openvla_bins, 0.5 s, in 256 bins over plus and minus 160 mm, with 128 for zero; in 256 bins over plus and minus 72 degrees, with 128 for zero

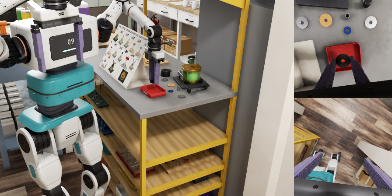R -265 -112 1026, -1 91 43, -67 31 -68, 128. L 37 -95 1742, -1 90 43, 46 38 -80, 42. Base. Camera 727, 1 -91 -43

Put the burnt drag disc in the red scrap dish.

128 128 128 128 128 128 255 126 159 138 128 128 128 63 128 128 128
